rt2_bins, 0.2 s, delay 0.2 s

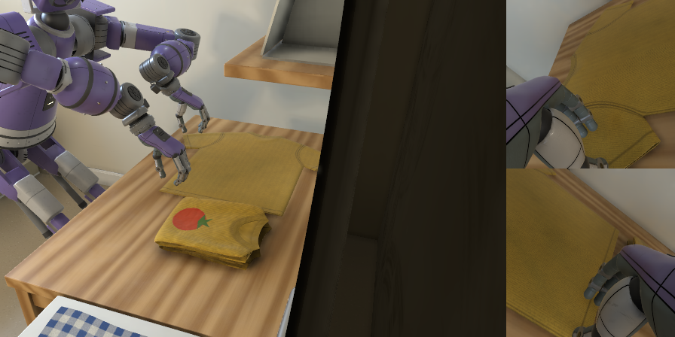R 522 -156 41, 0 0 -100, 100 0 0, 36, tips 15 21 124, 21 72 125, 4 72 125, -12 73 122. L 451 135 42, 0 0 -100, -90 -44 0, 35, tips 15 -22 124, 21 -72 125, 4 -72 126, -12 -73 122. Base. Camera 980 -996 592, -24 84 -49, 96 29 3

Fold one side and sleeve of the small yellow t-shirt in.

0 128 128 121 128 127 128 161 128 128 128 128 128 128 128 128 128 128 128 128 126 129 121 130 128 132 162 128 128 128 128 128 128 128 128 128 128 128 128 128 128 128
